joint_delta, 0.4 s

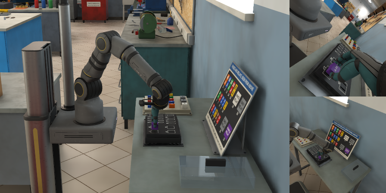R joints 42 25 3 100 25 83 -138, 360 -156 57, -4 1 -100, -1 100 1, 23, tips 13 21 104, 20 57 106, 6 57 105. Torso joints 523. Base. Camera 313 -1685 681, 0 95 -31, 100 0 1

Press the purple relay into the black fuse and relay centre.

R499509501502499490497485t501511497i499494499m500494498
